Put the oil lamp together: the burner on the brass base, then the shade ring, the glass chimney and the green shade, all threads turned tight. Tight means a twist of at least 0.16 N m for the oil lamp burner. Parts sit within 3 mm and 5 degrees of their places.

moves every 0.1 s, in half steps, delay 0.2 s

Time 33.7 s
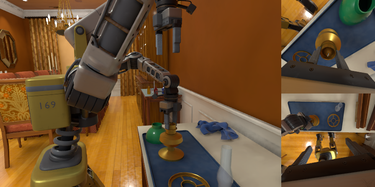C510 R520492399500600500533500406110e504455331 L530576441500600500586500551046e489497495

L500500500500610500500
L500500500500610500500e501510503
L500500500500610500500
L500500500500610500500
L500500500500610500500
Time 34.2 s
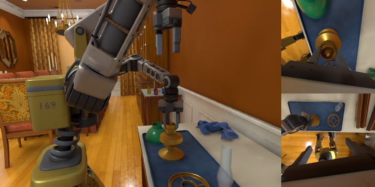C510 R520492399500600500533500406110e504455331 L530576441500600500588500452046e489500496

L500500500500610500500e498504504
L500500500500610500500
L500500500500610500500
L500500500500610500500
L500500500500606500500
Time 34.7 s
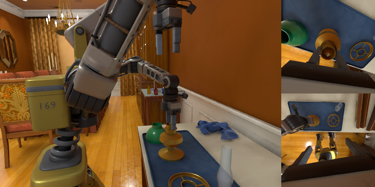C510 R520492399500600500533500406110e504455331 L530576441500600500503500400046e489502497

L500500500500586500500
L500500500500562500500
L500500500500534500500e501496498
hold
hold
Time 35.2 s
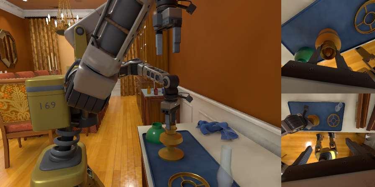C510 R520492399500600500533500406110e504455331 L530576441500600500439500421046e489504498

hold
L500500500500500500513
hold
hold
hold
L500500500500488500500
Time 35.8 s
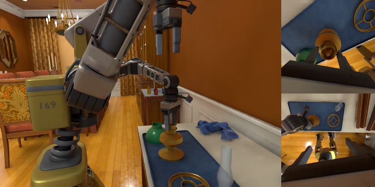C510 R520492399500600500533500406110e504455331 L530576441500600500438500421059e489504498

L500500500500468500500
L500500500500442500500
L500500500500418500500
L500500500500404500500
L500500500500398500500e499486497
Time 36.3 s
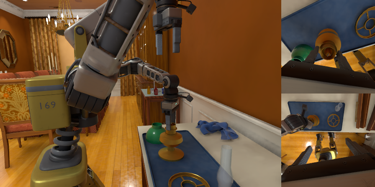C510 R520492399500600500533500406110e504455331 L530576441500600500467500406059e489503498

L500500500500398500500
L500500500498398499500
L500500500498398499500
L500500500500398500500
L501500498500398500500e501484492
